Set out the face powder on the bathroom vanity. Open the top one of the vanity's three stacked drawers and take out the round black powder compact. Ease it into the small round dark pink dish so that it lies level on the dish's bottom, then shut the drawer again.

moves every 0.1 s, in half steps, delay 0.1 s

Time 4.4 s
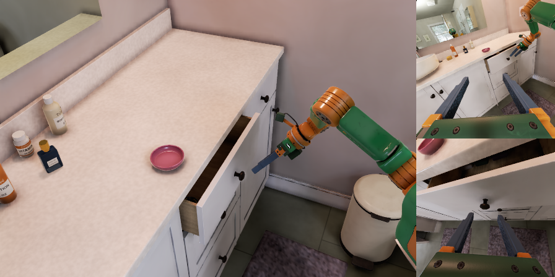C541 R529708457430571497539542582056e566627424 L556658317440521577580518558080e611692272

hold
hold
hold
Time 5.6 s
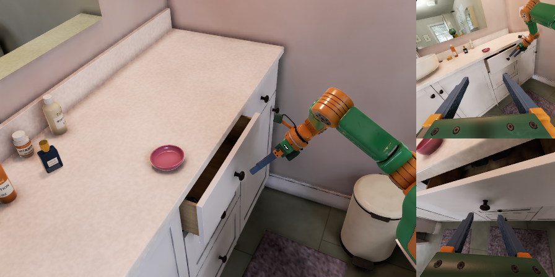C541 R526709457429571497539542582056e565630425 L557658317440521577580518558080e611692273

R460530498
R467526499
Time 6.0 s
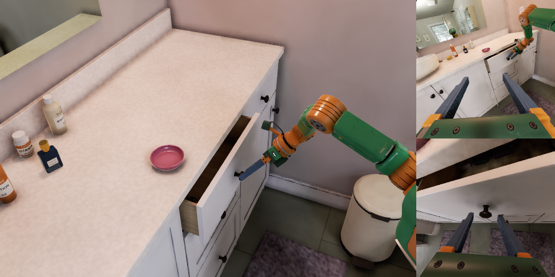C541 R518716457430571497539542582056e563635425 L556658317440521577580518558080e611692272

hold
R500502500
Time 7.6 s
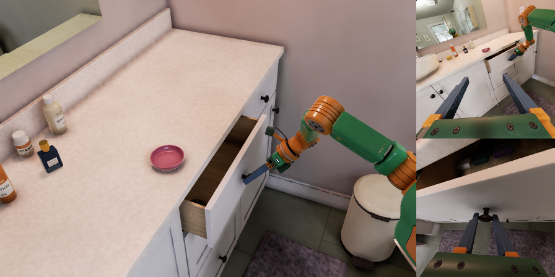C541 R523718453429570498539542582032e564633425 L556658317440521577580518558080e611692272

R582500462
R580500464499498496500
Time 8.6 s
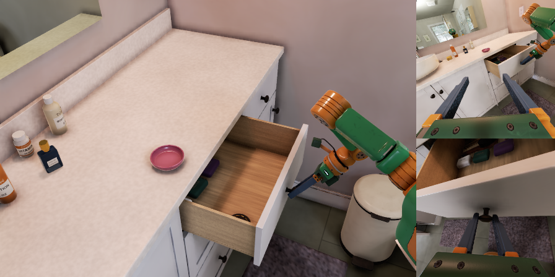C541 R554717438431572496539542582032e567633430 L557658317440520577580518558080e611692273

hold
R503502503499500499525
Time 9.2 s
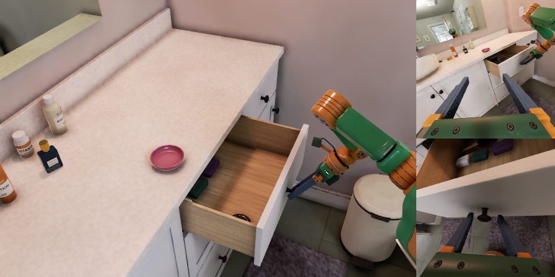C541 R554718438431573496539542582057e567633430 L557658317440521577580518558080e611692273

R510480504
R514464508503496500500
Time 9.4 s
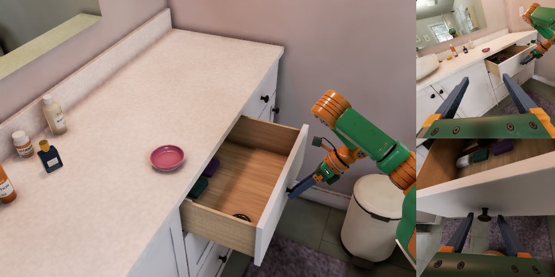C541 R555716439432573496540542582057e567633429 L556658317440521577580518558080e611692273

R520446511504492501500
R518444507509486503500
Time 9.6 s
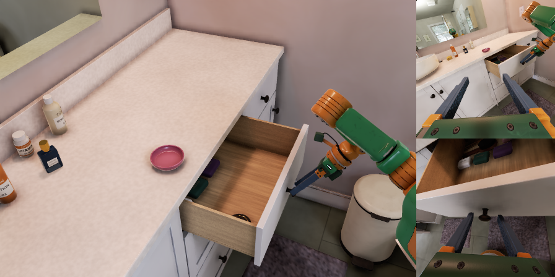C541 R556712440432573495538541583057e567632428 L557658317440521577580518558080e611692273

R513452498511478503500
R506460491517470503500
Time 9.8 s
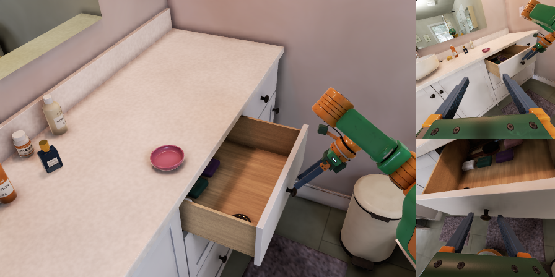C541 R558705440432573493531538587057e566628425 L557658317440521577580518558080e611692273

R506462489520466503500
R504462487520466503500e501480482
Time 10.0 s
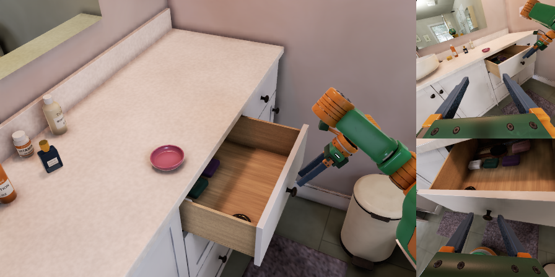C541 R558702439432573490520531593057e566627423 L556658317440521577580518558080e611692273

R504462487518466504500
R507460487518464504500
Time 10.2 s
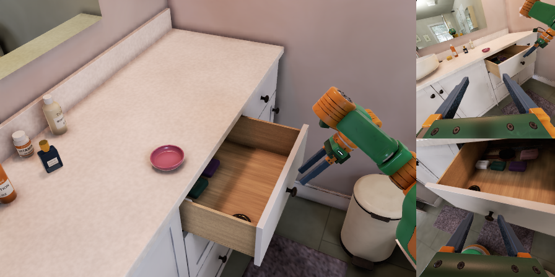C541 R559698438433573487509525596057e566625421 L556658317440521577580518558080e611692273

R507462487518464501500e508474477
R504462487518464501500e514466474
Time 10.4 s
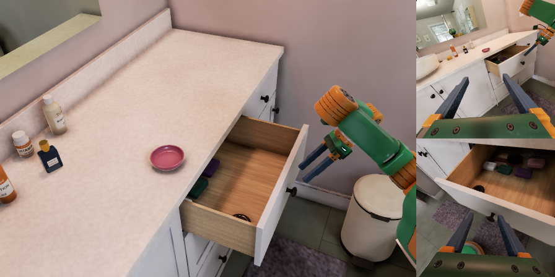C541 R559694437435574483496519598057e566622418 L557658317440521577580518558080e611692273

R504462487520464503500e517468474
R504462487518466504500e521466476
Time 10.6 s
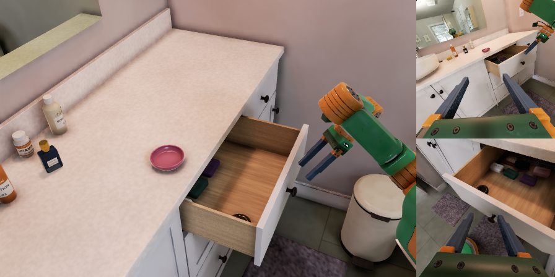C541 R560690435437575480483512598057e568619415 L557658317440521577580518558080e611692273

R501464487517466503500e520468474
R484472485514464503524e505482472
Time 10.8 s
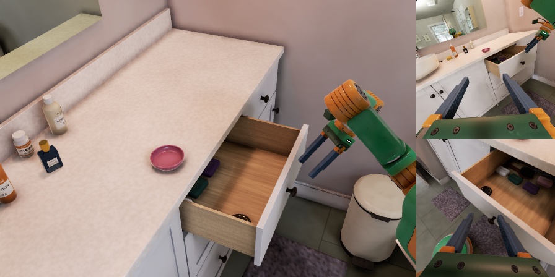C541 R560686434439576477472505596057e570615413 L557658317440521577580518558080e611692273

R459484479510462501500
R435496475506462503500
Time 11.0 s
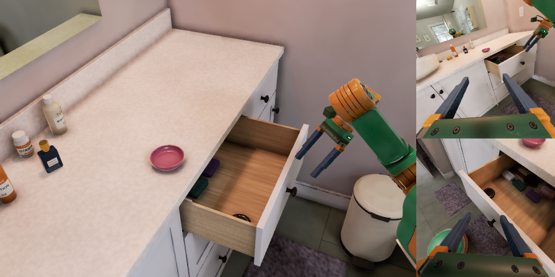C541 R556684432442577472459502591080e569615409 L557658317440521577580518558080e611692273

R419504474501462501500
R409508473500462503500 L503500500
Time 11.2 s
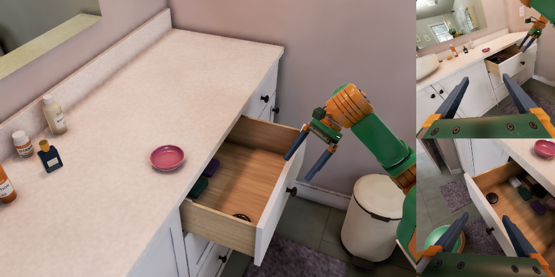C541 R548684430447577465446501584080e567616407 L556658317439521577580518558080e611692272

R405508471499462501500
R404512470500462503500
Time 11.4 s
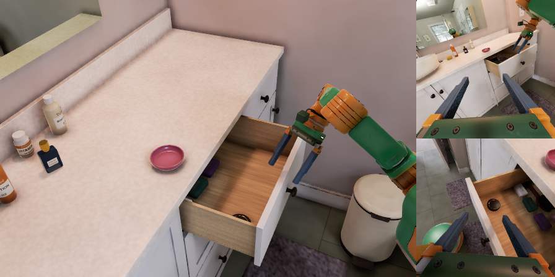C541 R538685427453577458435501576080e564619406 L557658317439521577580518558080e611692272

R404516470500462503500
R412534473500466503500
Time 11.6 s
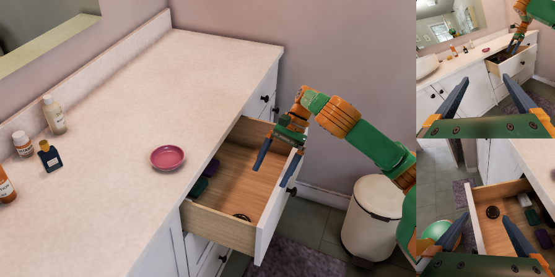C541 R528687424460578452424501565080e561623406 L557658317439521577580518558080e611692272

R423558475499472504500
R442578479499480504500
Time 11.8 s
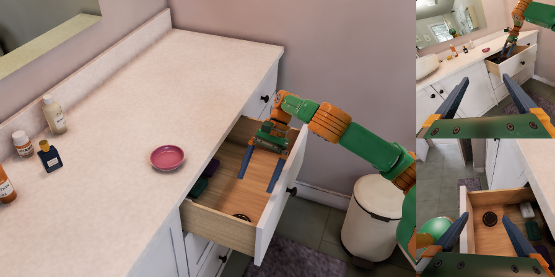C541 R520693421466578447417502556080e558629409 L557658317439521577580518558080e611692272

R464590485
R484580493500498503500
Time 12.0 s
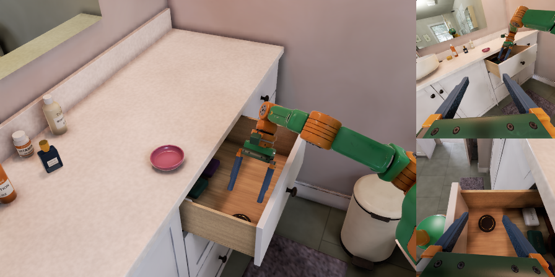C541 R515702419468577445414501551080e556636411 L556658317440521577580518558080e611692272

R496560496
R500534500
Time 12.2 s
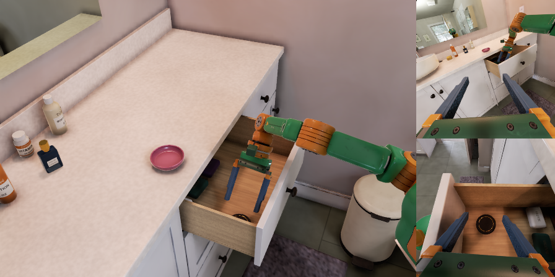C541 R514709419468577445414501551080e555640412 L557658317440521577580518558080e611692272

hold
R501502499
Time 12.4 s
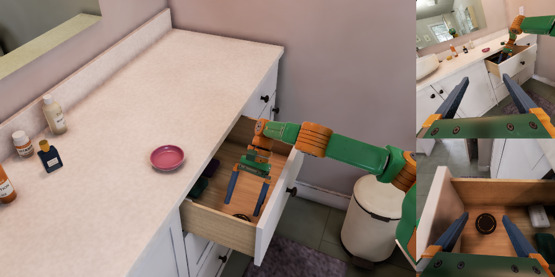C541 R514711419468577445414501551080e555641412 L557658317440521577580518558080e611692272

R501500499
hold
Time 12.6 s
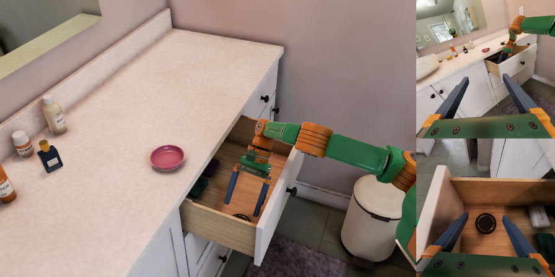C541 R514711419468577445414501552080e555641412 L557658317440521577580518558080e611692272

R503506500
R500516500500502500500
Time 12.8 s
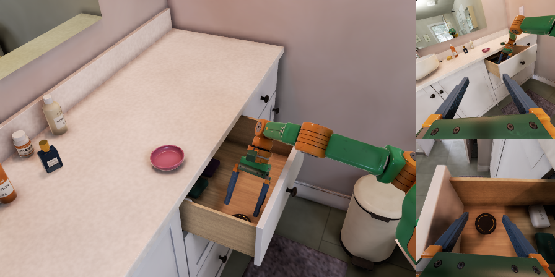C541 R514711419468577445414501552080e555641412 L557658317440521577580518558080e611692272

R499534501500504500500
R497552503499506501500
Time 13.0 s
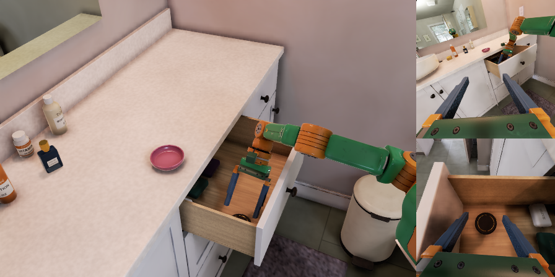C541 R514715419467577446415501553080e554644412 L557658317440521577580518558080e611692272

R497558503499506501500
R499550501
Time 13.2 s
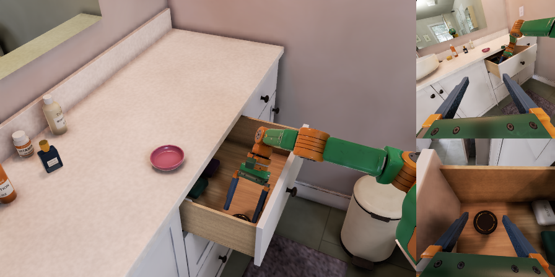C541 R513721419466576445416501554080e554648414 L557658317440521577580518558080e611692272

R501538501501502501500e497534500
R503528500e497528494
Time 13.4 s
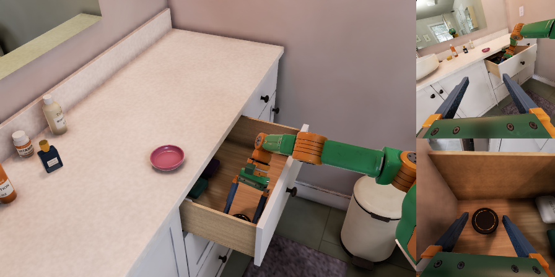C541 R513725420465576446416501555080e554652414 L557658317440521577580518558080e611692273

R503518500e499524496
R501508499e500508497
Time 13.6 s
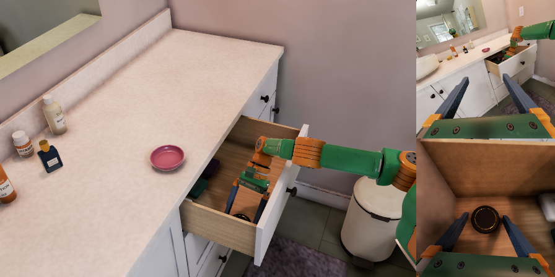C541 R513727420465576446416500555080e554654414 L557658317440521577580518558080e611692272

Re500500500
hold
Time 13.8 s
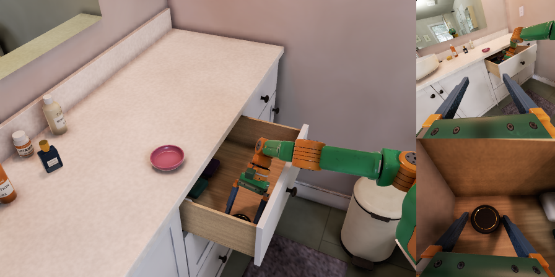C541 R513728419465576446416500555080e554654414 L557658317440521577580518558080e611692272

R503498500500500500497
hold
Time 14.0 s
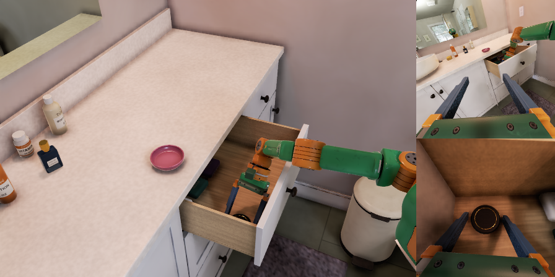C541 R513728420465577446416500555078e554654414 L557658317440521577580518558080e611692272

R501500499500500500497
R501500499
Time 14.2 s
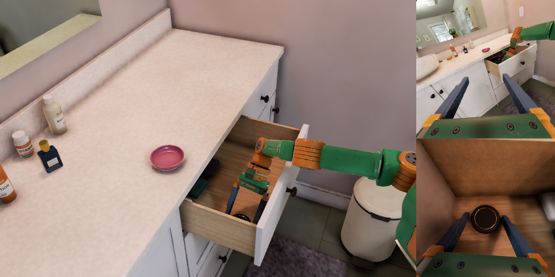C541 R513728420465577446416500555075e554654414 L557658317440521577580518558080e611692272

R501498499500500500497
R503498500
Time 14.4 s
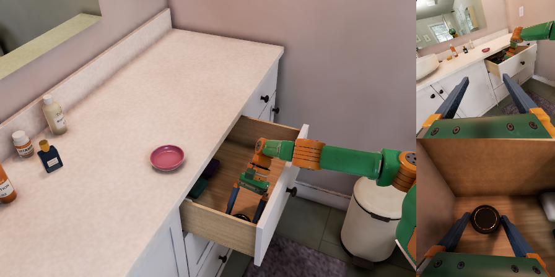C541 R513728420465577446416500555072e554654414 L557658317440521577580518558080e611692272

R503498500500500500497
hold
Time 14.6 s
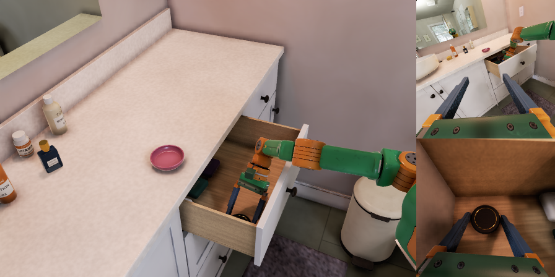C541 R513728420465577446416500555070e554654414 L557658317440521577580518558080e611692272

R501500499
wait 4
R501488499
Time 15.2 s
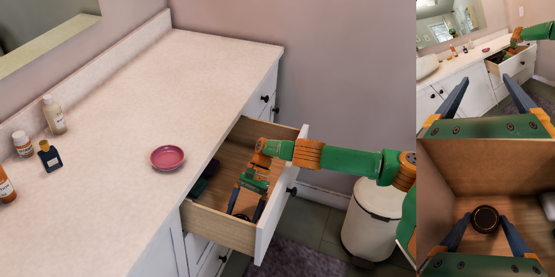C541 R513728420465577446416500555070e554654414 L557658317440521577580518558080e611692272

R500472500500502500500
R494448503500508503500
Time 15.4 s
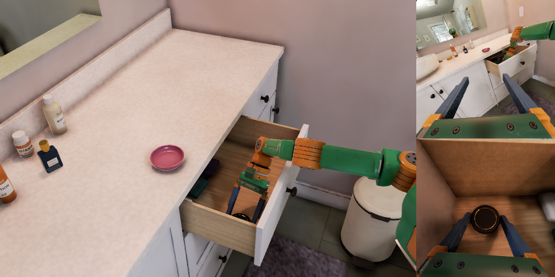C541 R513725420465577446417500555070e554652413 L556658317440521577580518558080e611692272

R490430507499514504500
R482416513496522507500
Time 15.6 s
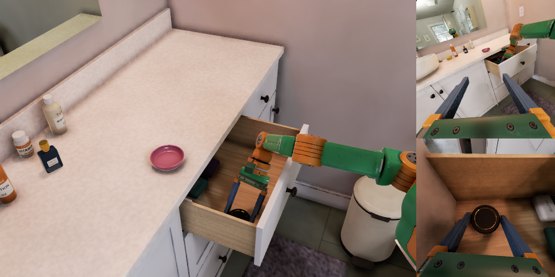C541 R512718421461576448420499559070e554647412 L557658317440521577580518558080e611692272

R475408517494530509500
R470404519494534511500
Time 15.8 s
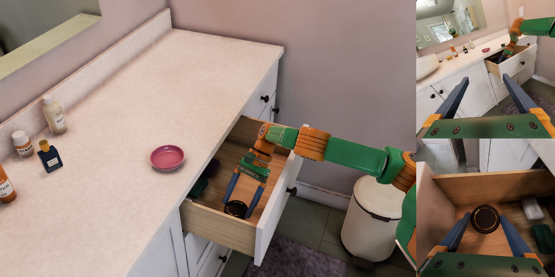C541 R509709422453574451426498568070e555640410 L557658317440521577580518558080e611692272

R469404520494534511500
R471404522494534511500
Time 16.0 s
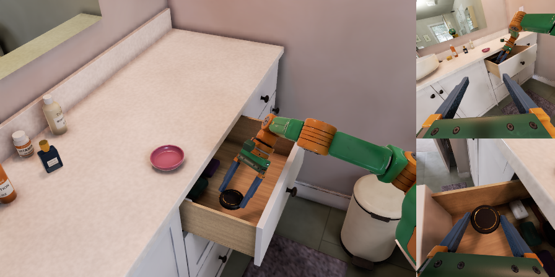C541 R506699425445571456435496576070e556634408 L557658317440521577580518558080e611692272

R471406522494536511500
R471412522494536511500
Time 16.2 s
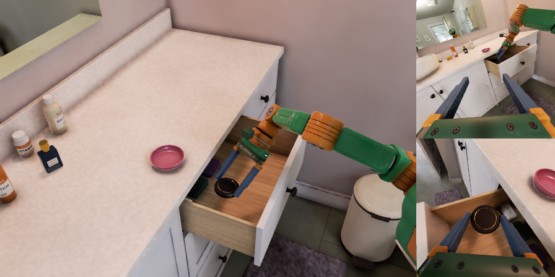C541 R503690427437568463446495584070e558629406 L557658317440521577580518558080e611692272

R472420523494536511500
R473432524494534511500
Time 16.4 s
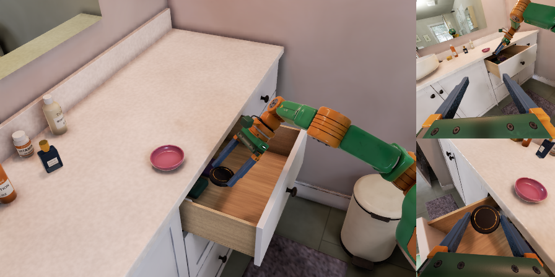C541 R500681429430565470457495590070e560625403 L557658317440521577580518558080e611692272

R473444524494534511500
R475458526494536511500
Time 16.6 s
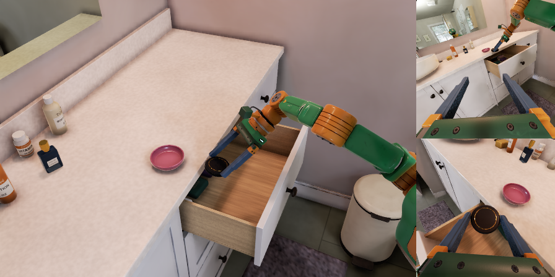C541 R497675432425562478468496595070e561622401 L557658317440521577580518558080e611692272

R478468526494536511500
R478478526494536511500
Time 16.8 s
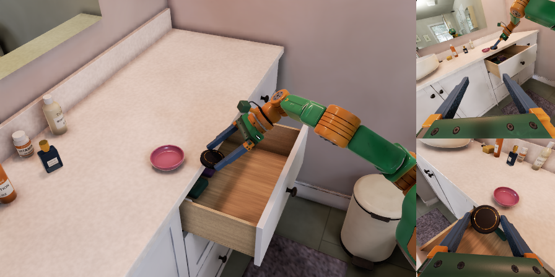C541 R494672435420559487481497598070e561621398 L557658317440521577580518558080e611692272

R480486526494534511500
R482494524496532510500
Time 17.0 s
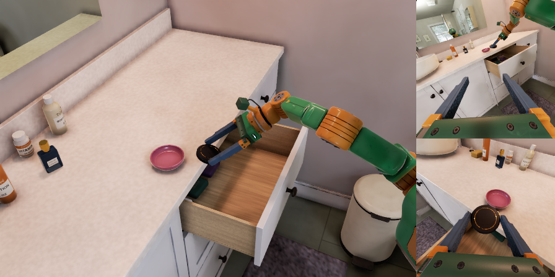C541 R492670438417555496494498600070e561622396 L557658317440521577580518558080e611692272

R485496521497530509500
R489498517497522506500
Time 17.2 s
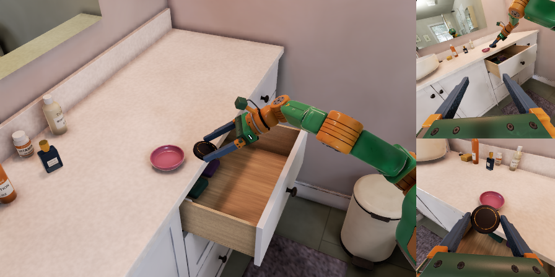C541 R490670440415553504505499600070e561622393 L557658317440521577580518558080e611692272

R493496510499514504500
hold
